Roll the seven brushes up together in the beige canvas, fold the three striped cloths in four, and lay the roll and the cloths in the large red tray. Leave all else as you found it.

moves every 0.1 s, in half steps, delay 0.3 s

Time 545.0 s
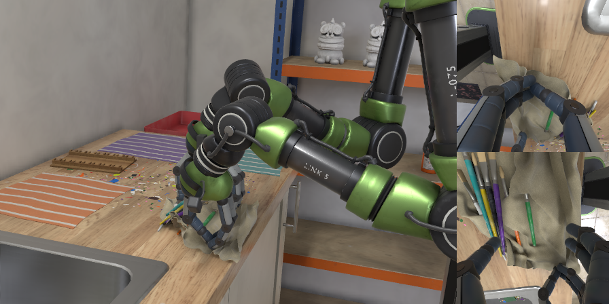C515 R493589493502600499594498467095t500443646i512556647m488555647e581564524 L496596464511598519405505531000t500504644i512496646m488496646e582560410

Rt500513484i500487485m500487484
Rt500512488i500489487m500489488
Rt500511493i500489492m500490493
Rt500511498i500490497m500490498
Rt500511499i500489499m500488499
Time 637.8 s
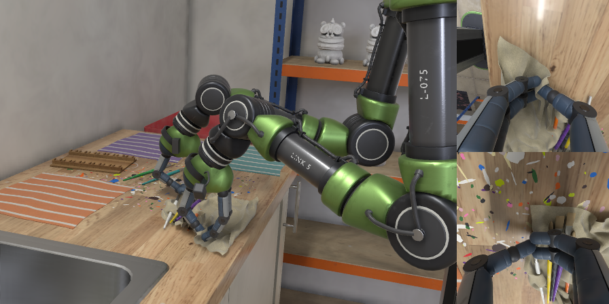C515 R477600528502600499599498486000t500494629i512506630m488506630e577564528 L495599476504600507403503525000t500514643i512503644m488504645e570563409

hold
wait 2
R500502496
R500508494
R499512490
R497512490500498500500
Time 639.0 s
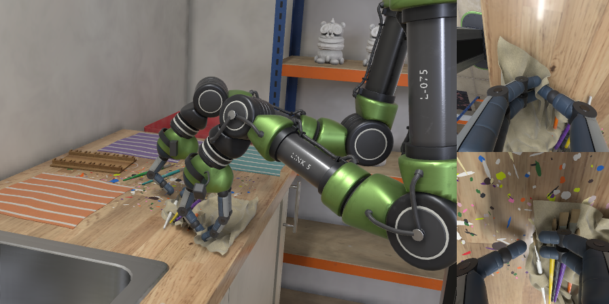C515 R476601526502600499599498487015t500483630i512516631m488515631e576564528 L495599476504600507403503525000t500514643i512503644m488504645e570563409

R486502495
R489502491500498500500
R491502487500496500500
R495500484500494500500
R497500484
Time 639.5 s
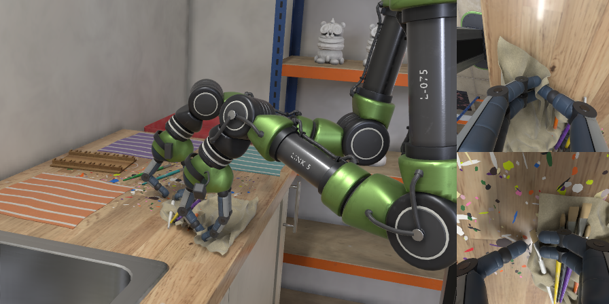C515 R473602525502600499599498488015t500483630i512516631m488515631e574564527 L495599476504600507403503525000t500514643i512503644m488504645e570563409

R499500484500496500500
R499500486500496500500
hold
hold
hold
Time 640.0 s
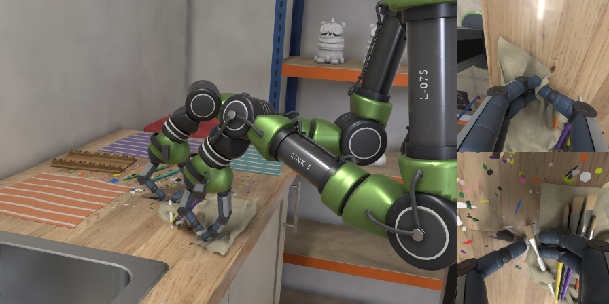C515 R472602522502600499600498491015t500483630i512516631m488515631e573563527 L495599476504600507403503525000t500514643i512503644m488504645e570563409

hold
hold
R502496496500498500500
R503496490500496500500
R503494486500494500500
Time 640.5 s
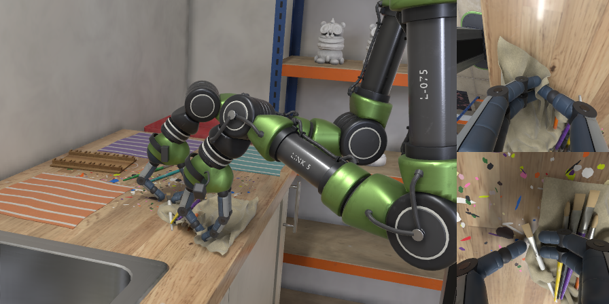C515 R472602521502600499600498492015t500483630i512516631m488515631e572563527 L495599476504600507403503525000t500514643i512503644m488504645e570563409

R503496486500494500500
R503496488
R503496490500496500500
hold
hold
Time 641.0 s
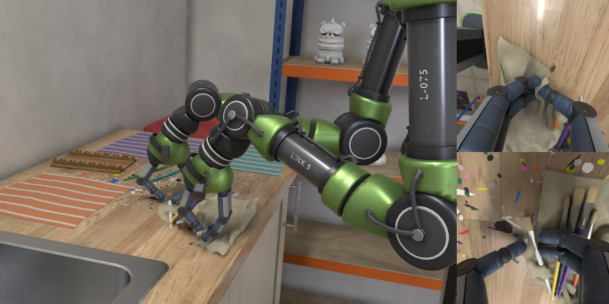C515 R472602519502600499600498494015t500483630i512516631m488515631e572563527 L495599476504600507403503525000t500514643i512503644m488504645e570563409

R502498498
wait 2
Rt500505500i500495500m500495500
hold
Rt500505500i500495500m500495500
Rt500505500i500495500m500494500
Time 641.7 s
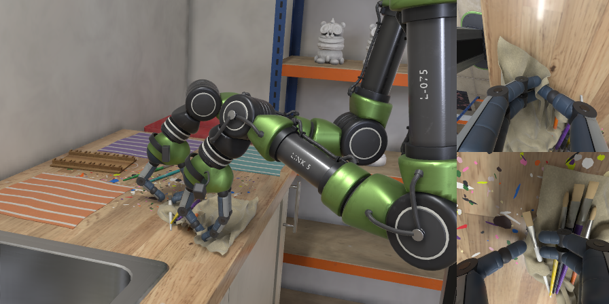C515 R472601518502600500600498496015t500483630i512516631m488515631e572563526 L495599476504600507403503525000t500514643i512503644m488504645e570563409

Rt500505500i500495500m500494500
Rt500505500i500495500
Rt500501499i500499499m500499499
R502500500t500501498i500499498m500499498
Rt500504498i500497498m500497498
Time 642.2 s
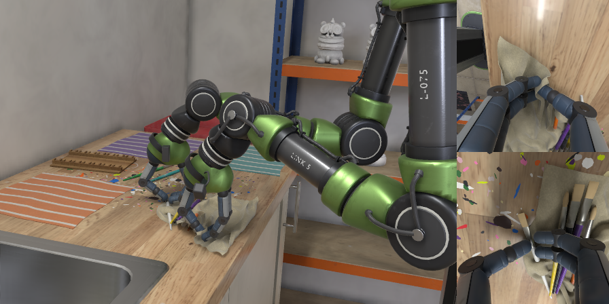C515 R472601518502600500600498496001t500491630i512509631m488508631e572563526 L495599476504600507403503525000t500514643i512503644m488504645e570563409

hold
Rt500503499
hold
Rm500498500
Ri500499500
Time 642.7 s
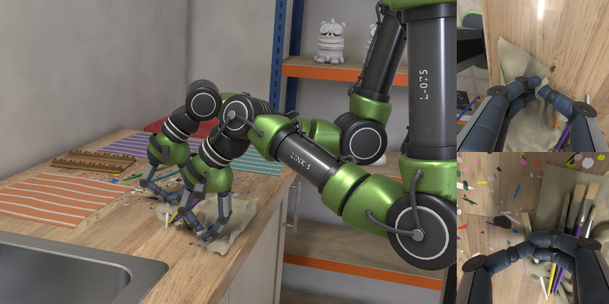C515 R472601518502600499600498496000t500495628i512505629m488505629e572563526 L495599476504600507403503525000t500514643i512503644m488504645e570563409

hold
hold
R502498504t500503498i500497499m500497498
R503498508500502500500t500504497m500496498
R503498512500504500500
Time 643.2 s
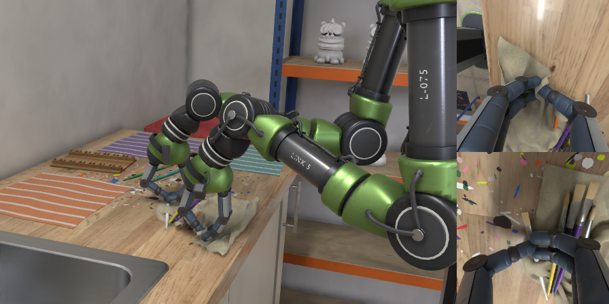C515 R472601518502600499600498496000t500495628i512505630m488504630e572563526 L495599476504600507403503525000t500514643i512503644m488504645e570563409

R503498514500506500500t500504498i500497499
R503498516500506500500
R503498516500506500500
R503496516500506502500t500504498
R503496516500508502500
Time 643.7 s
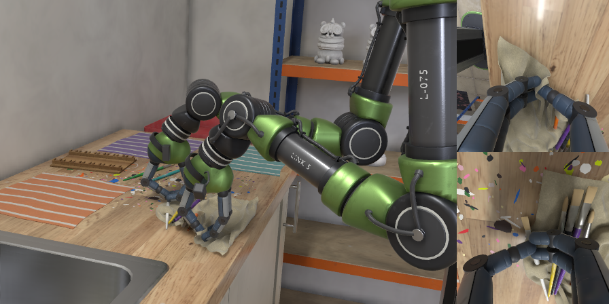C515 R472601520502600499600498494000t500496627i512504629m488503629e573563527 L495599476504600507403503525000t500514643i512503644m488504645e570563409

R503496516
R503498516500506500500t500500501i500499500m500499500
Ri500500501
Ri500500501
Ri500499500m500499500
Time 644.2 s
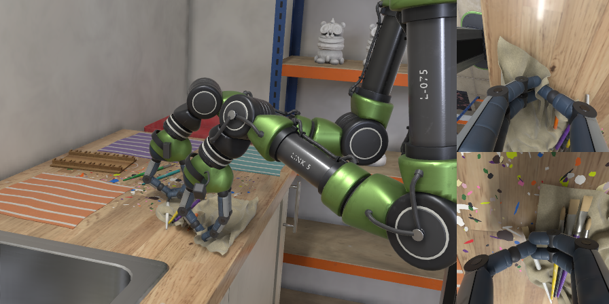C515 R472601523502600499599498490000t500496628i512504630m488503630e573564527 L495599476504600507403503525000t500514643i512503644m488504645e570563409

hold
Ri500499499
Rm500499499
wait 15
R500496496500498500500
R499494492t500499500i500501500m500501500
R497494486500494500500t500494500i500506500m500506500
R497494482500494500500t500489500i500510500m500511500
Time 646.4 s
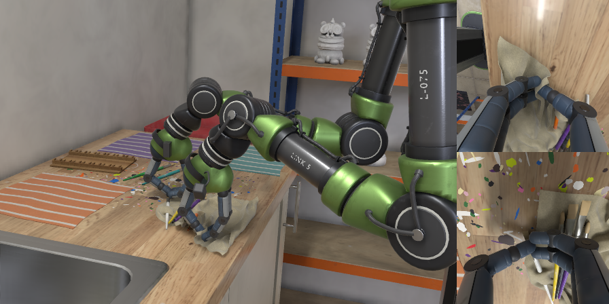C515 R473601524502600499599498488000t500495629i512504631m488504631e573564527 L495599476504600507403503525000t500514643i512503644m488504645e570563409

R497494482500492500500t500489500i500510500m500511500
R499494484t500493500
R499496490500496500500i500504500
hold
R502498498
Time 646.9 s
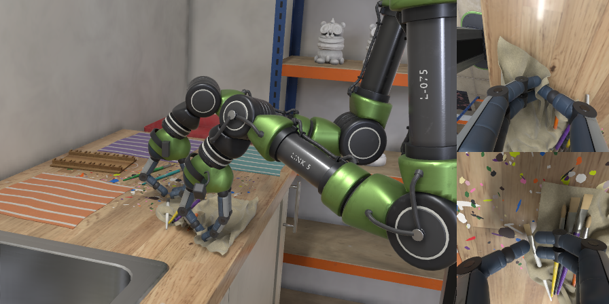C515 R472600522502600499600498491009t500486629i512512631m488512631e572563527 L495599476504600507403503525000t500514643i512503644m488504645e570563409

hold
hold
R502500496
R499502492500498500500
R497506490
R497508492500496500500
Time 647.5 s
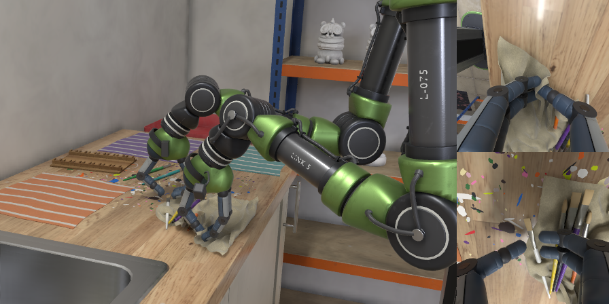C515 R472600520502600499600498493016t500483629i512516631m488516631e572563527 L495599476504600507403503525000t500514643i512503644m488504645e570563409

R498510494
R500510496
R500510498
R500508500
hold
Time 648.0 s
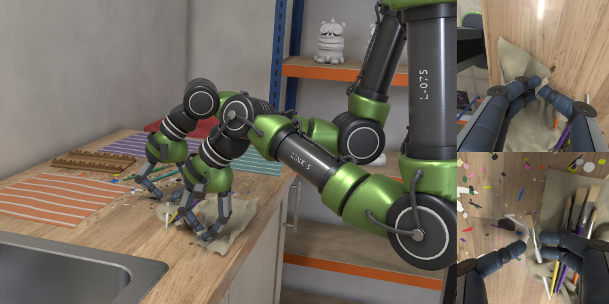C515 R471601519502600499600498495016t500483629i512516631m488516631e571563526 L495599476504600507403503525000t500514643i512503644m488504645e570563409

R502502500
hold
hold
hold
hold
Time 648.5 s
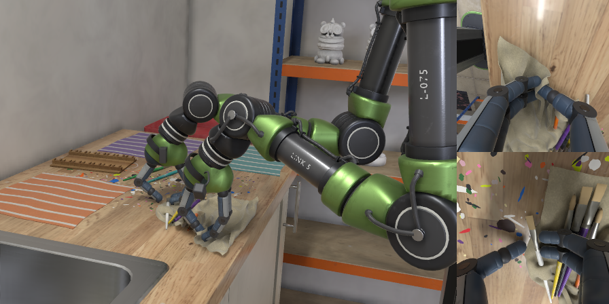C515 R471603519502600499600498495016t500483629i512516631m488516631e571563526 L495599476504600507403503525000t500514643i512503644m488504645e570563409

Rt500502500i500497500m500497500
Rt500505500i500495500m500495500
Ri500495500m500495500
Rt500505500i500495500m500495500
Rt500505500i500495500m500495500
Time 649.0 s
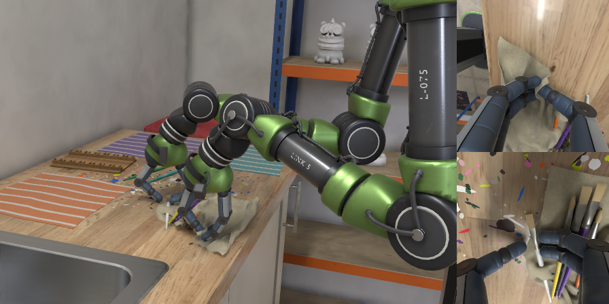C515 R471603519502600499600498495014t500484629i512515631m488515631e571563526 L495599476504600507403503525000t500514643i512503644m488504645e570563409

Rt500505500i500495500m500495500
Rt500499500i500495500m500500499
Rt500501499i500500499m500498498
Rt500503498i500499498m500497498
Rt500504498
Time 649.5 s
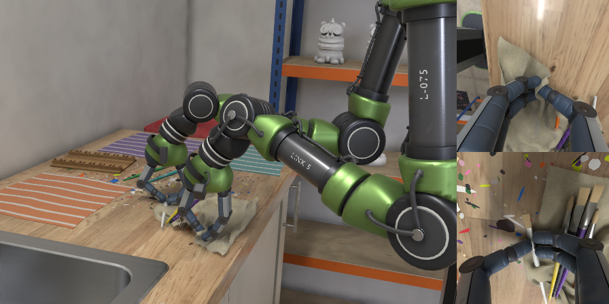C515 R471603519502600499600498495001t500491630i512508631m488509632e571563526 L495599476504600507403503525000t500514643i512503644m488504645e570563409

hold
Ri500498499
hold
hold
hold
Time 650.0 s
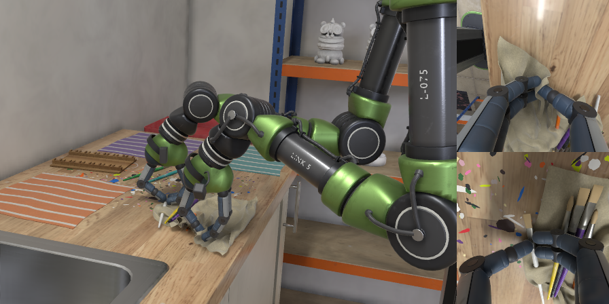C515 R471603519502600499600498495000t500492628i512508630m488509631e571563526 L495599476504600507403503525000t500514643i512503644m488504645e570563409

hold
hold
hold
hold
hold
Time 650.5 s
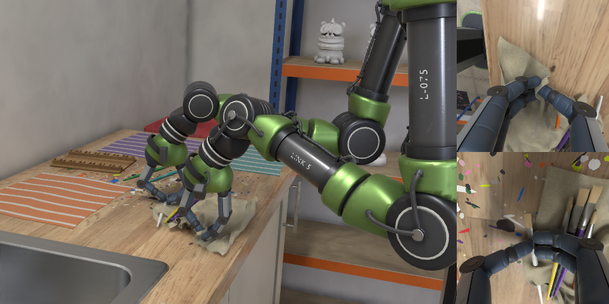C515 R471602519502600499600498495000t500492628i512508630m488509631e571563526 L495599476504600507403503525000t500514643i512503644m488504645e570563409

R502498502
R502496502
R502494502
R502494502t500501500i500497499m500497499
hold
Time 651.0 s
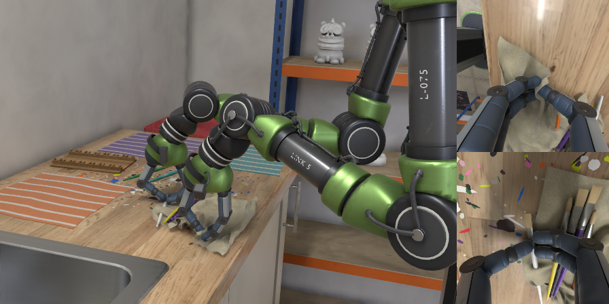C515 R471602519502600499600498495000t500492628i512508630m488508631e571563526 L495599476504600507403503525000t500514643i512503644m488504645e570563409

hold
Rt500503499
hold
hold
hold
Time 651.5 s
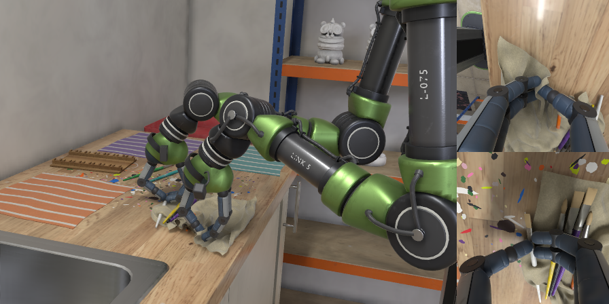C515 R471602519502600499600498495000t500491629i512507630m488507630e571563527 L495599476504600507403503525000t500514643i512503644m488504645e570563409

R502498504500502500500
R503498508t500505497i500496498m500496498
R503498512500504500500i500495497
R503498514500506500500t500506496
R503498518500506500500
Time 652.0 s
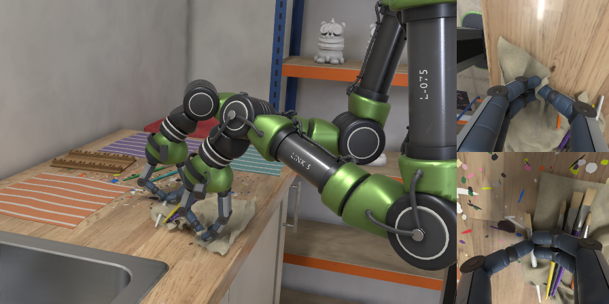C515 R471602520502600499600498495000t500491629i512507630m488507631e571563527 L495599476504600507403503525000t500514643i512503644m488504645e570563409

R503498518500506500500
R503498518500506500500
R503498518500506502500
R503498518500506502500
R503498518500506500500
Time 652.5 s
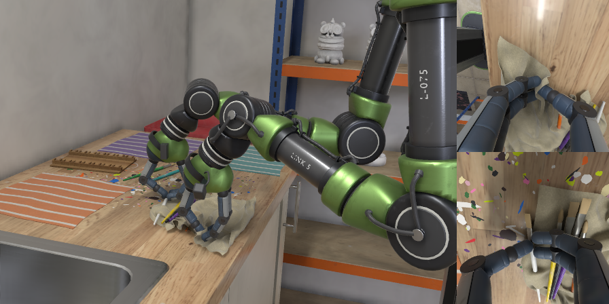C515 R471601523502600499600498491000t500491629i512507630m488507631e572563527 L495599476504600507403503525000t500514643i512503644m488504645e570563409

R503498518502506500500
R503498518502506500500
R503498516500506500500
R505498514500506500500
hold
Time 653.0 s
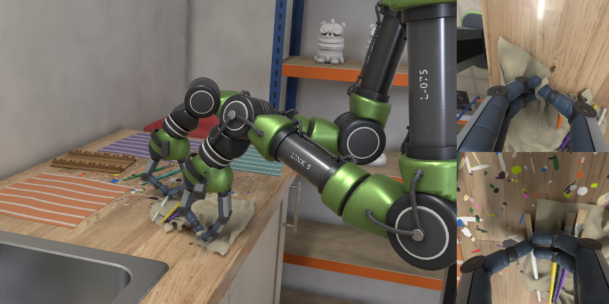C515 R472601527502600499599498487000t500491629i512507630m488507631e572563528 L495599476504600507403503525000t500514643i512503644m488504645e570563409

R502498504
hold
hold
hold
hold
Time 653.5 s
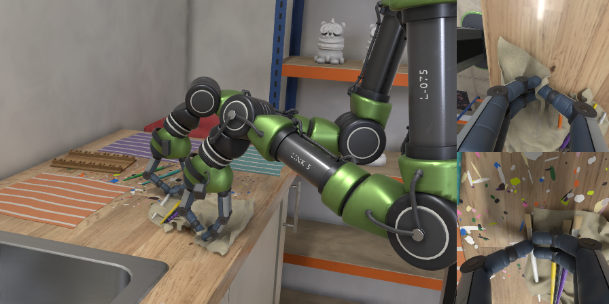C515 R472601529502600499599498484000t500491629i512507630m488507631e573563528 L495599476504600507403503525000t500514643i512503644m488504645e570563409

hold
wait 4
R502498506500502500500
R505498512500504500500
R507498520500506500500
R508498524500506500500
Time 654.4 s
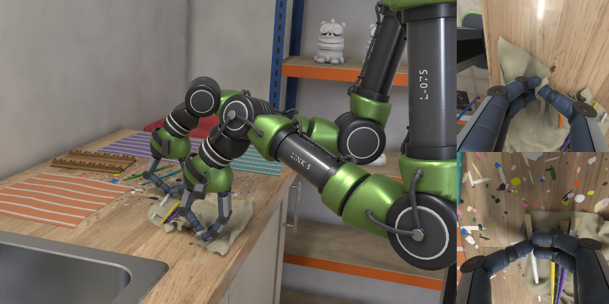C515 R472601529502600499599498484000t500491629i512507630m488507631e572563528 L495599476504600507403503525000t500514643i512503644m488504645e570563409

R510498527500508500500
R510498527500508500500
R510498529500508500500
R510498529500508500500
R512498529502508500500
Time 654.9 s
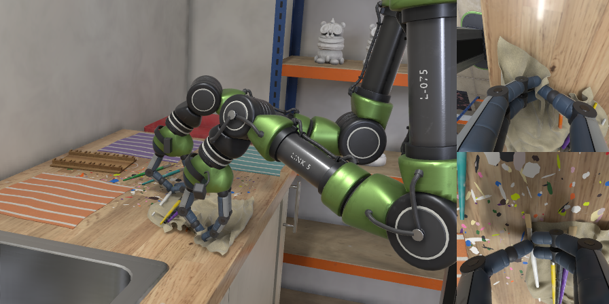C515 R473601533502600499598498480000t500491629i512507630m488507631e573564528 L495599476504600507403503525000t500514643i512503644m488504645e570563409

R512500529502508500500
R512500529502508500500
R512498527500508500500
R512496527500508500500
R514496527500508500500
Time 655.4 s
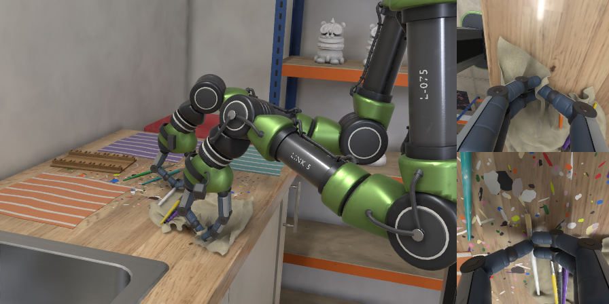C515 R475601539502600499597498475000t500491629i512507630m488507631e575564529 L495599476504600507403503525000t500514643i512503644m488504645e570563409

R514498527500508500500
R514498527500508500500
R514498527500508500500
R516496527500508500500t500507495i500496498
R516496527502508500500
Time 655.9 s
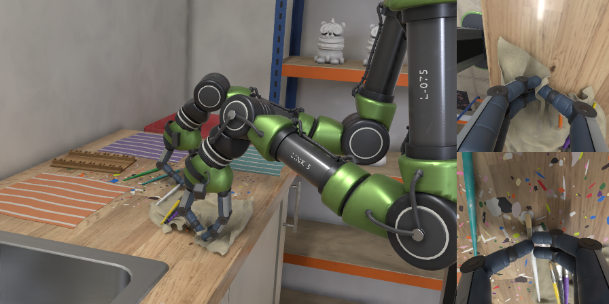C515 R477601545502600499595498469000t500491629i512507630m488507631e576564530 L495599476504600507403503525000t500514643i512503644m488504645e570563409

R516496527502508502500
R516496525502508502500
R516494525500508502500
R516494523500508500500
R513496519500506500500
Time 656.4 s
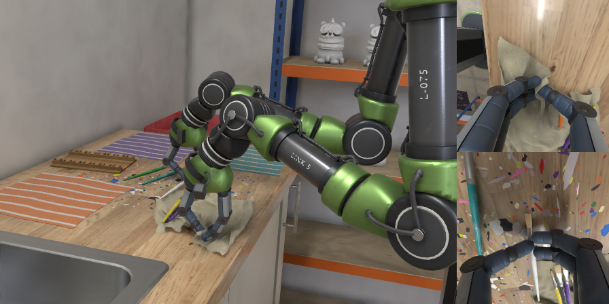C515 R480600550502600499593498464000t500492629i512507630m488507631e578564530 L495599476504600507403503525000t500514643i512503644m488504645e570563409

hold
R504498506
hold
hold
hold
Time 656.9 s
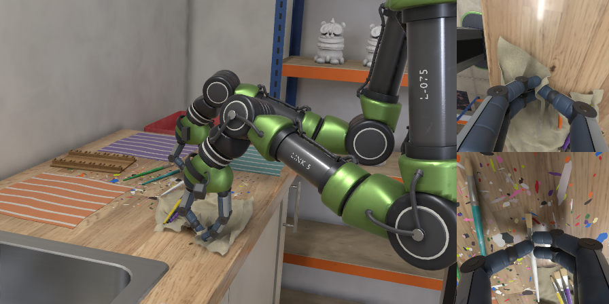C515 R482600555501600499591499459000t500492629i512507630m488507631e580564530 L495599476504600507403503525000t500514643i512503644m488504645e570563409

R502498506500502500500
R505498514500504500500
R505498522500506500500
R506500528500508500500
R506500534500510500500
R507498538500512500500
R507498540502512502500
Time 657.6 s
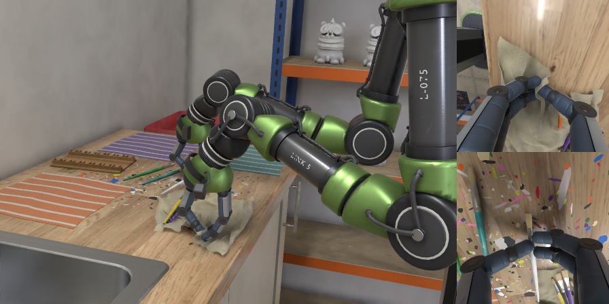C515 R483599557501600499591499458000t500492629i512507630m488507631e580564531 L495599476504600507403503525000t500514643i512503644m488504645e570563409

R507498542502512500500
R505500542502512500500
R505500540500512500500
R505502538500510500500
R504504532500508500500
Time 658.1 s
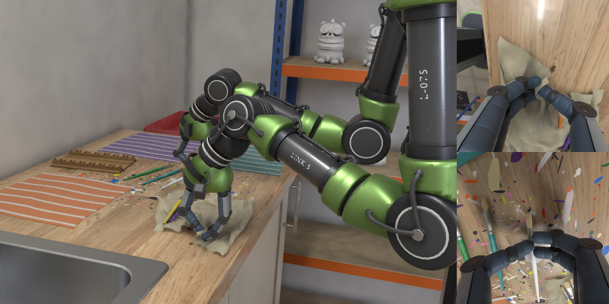C515 R484599564501600499587499451000t500492629i512507630m488507631e579564531 L495599476504600507403503525000t500514643i512503644m488504645e570563409

R502508526500506500500
R501512518502506500500
R503512512
R502510506
hold
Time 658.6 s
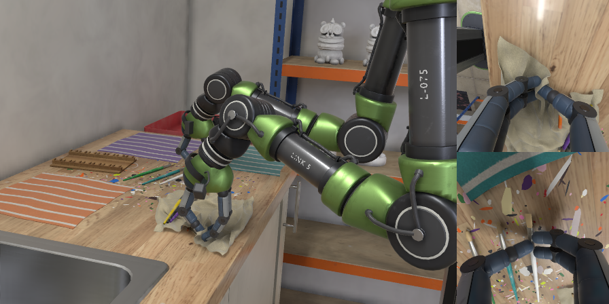C515 R484600572501600499583499445000t500492629i512507630m488507631e577564533 L495599476504600507403503525000t500514643i512503644m488504645e570563409

hold
hold
R502500498498500500500t500505497i500496498m500497499
Rt500502499i500499499m500499499
Rt500499500i500501500m500501500
